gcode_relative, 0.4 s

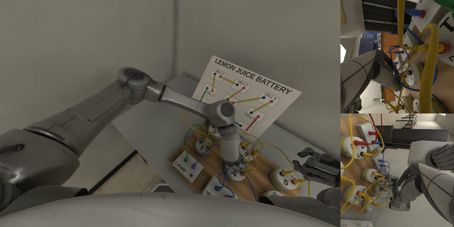R 254 -387 230, 63 54 -56, -65 76 0, 10, tips 17 32 122, 18 70 124, 7 47 80, -11 43 72. L 255 -268 108, -27 -69 -67, 93 -36 0, 0, tips 18 -39 122, 19 -61 123, 7 -48 67, -11 -47 60. Base. Camera 127 -1 618, 59 2 -81, 4 -100 0

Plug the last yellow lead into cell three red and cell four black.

T1 G91 G1 X0.0 Y0.0 Z0.0 A0.0 B0.0 C0.0 S10.4
T2 G91 G1 X1.1 Y2.7 Z-6.0
T2 M100 (thumb) 6.0 0.1 0.4
